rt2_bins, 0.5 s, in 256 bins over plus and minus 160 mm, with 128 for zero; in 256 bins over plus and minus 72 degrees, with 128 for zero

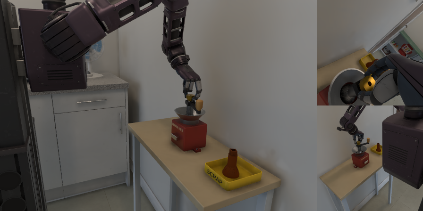R 479 -99 194, 0 0 -100, 28 -96 0, 29, tips 13 17 104, 20 58 106, 5 58 105, -8 36 47, -18 35 42. Base. Camera 42 -771 386, 40 87 -28, 91 -41 1

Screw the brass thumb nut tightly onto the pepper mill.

0 127 129 128 128 128 233 128 128 125 128 128 132 128 128 133 128 128 126 131 129 126 133 128 128 128
